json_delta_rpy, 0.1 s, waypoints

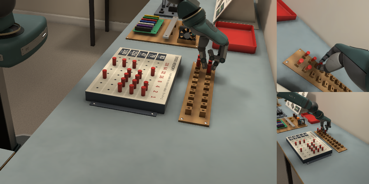R 727 -63 45, 0 0 -100, 99 -11 0, 1, tips 15 35 125, 16 58 127, 6 43 74. Camera 631 -936 447, -11 86 -51, 99 15 4

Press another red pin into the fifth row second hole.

{"arm": {"position": {"x": -0.4, "y": -0.2, "z": 0.1}, "rotation": {"roll": -0.1, "pitch": 0.0, "yaw": -0.1}, "grip": 0.00, "thumb": {"thumb_x": 1.0, "thumb_y": 15.3, "thumb_z": -6.1}, "index": {"index_x": 2.3, "index_y": -16.3, "index_z": -6.8}, "middle": {"middle_x": 1.0, "middle_y": 0.0, "middle_z": -3.0}}}
